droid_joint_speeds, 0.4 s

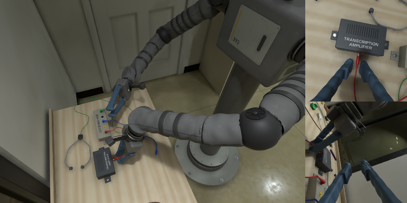R joints 32 37 -50 87 -7 20 143, 662 -81 140, 65 75 11, 4 -18 98, 22. L joints 89 16 -116 73 -122 59 47, 693 68 22, 40 -5 -91, -11 -99 0, 16. Camera 723 413 784, -28 -56 -78, -89 45 0

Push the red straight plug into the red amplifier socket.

[0.00, 0.00, 0.00, 0.00, 0.00, 0.00, 0.00, 0.82, 0.00, -0.01, 0.00, -0.01, 0.03, 0.02, -0.04, 0.87]
